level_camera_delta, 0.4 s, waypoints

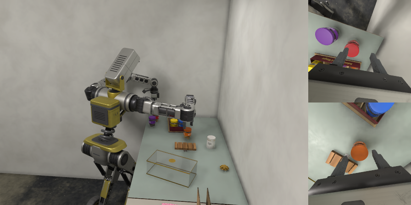R 265 832 1744, 0 100 0, 71 0 70, 72. L 12 806 2069, 0 100 0, 0 0 100, 65. Base. Camera 938, 1 35 94, 100 -2 0

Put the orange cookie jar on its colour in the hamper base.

R500537500 B500500500
